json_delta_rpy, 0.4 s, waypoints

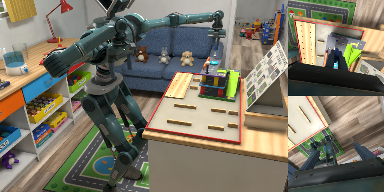R 239 -312 347, 0 -1 -100, -19 -98 1, 110. L 525 486 249, 1 -1 -100, 100 2 1, 11. Base. Camera 794 -1301 800, -37 81 -46, 92 40 -3

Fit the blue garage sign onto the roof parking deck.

{"right": {"position": {"x": -0.2, "y": 0.0, "z": 0.0}, "rotation": {"roll": 0.1, "pitch": -0.4, "yaw": 0.1}}, "left": {"position": {"x": -0.2, "y": 13.0, "z": -5.1}, "rotation": {"roll": 0.2, "pitch": -0.1, "yaw": 0.0}, "grip": 0.00}, "base": {"forward": 0.1, "left": -0.2, "turn_left": 0.0}}
